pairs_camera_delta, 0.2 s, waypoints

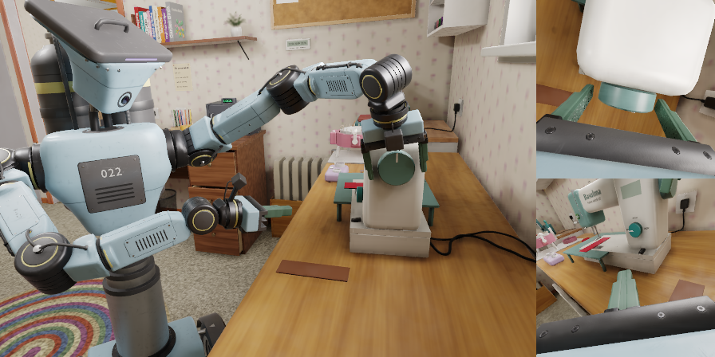R 43 77 859, 91 -1 40, 39 26 -88, 0. L 274 -20 769, 29 78 55, 95 -15 -29, 96. Camera 1210, -5 -95 -30

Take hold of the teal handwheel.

R: position x=+0 y=+0 z=+0 grip=+1 | L: position x=+0 y=+0 z=+0 rotation rx=-0.4 ry=+0.1 rz=-0.3 grip=-36
